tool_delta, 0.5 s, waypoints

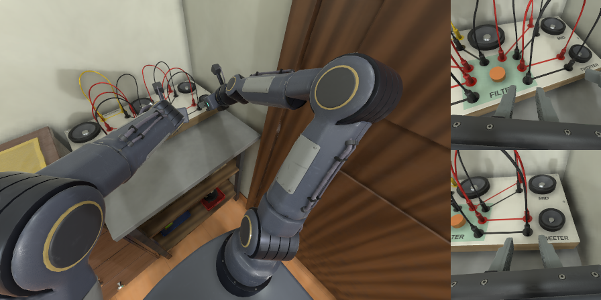R -76 434 601, -55 61 57, 72 -1 70, 39. L -194 432 504, -22 64 74, 96 0 28, 31. Base. Camera 547, 0 77 63, 100 0 0

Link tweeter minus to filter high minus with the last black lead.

R514481416500500500511 L508483411500500500519 B500500500
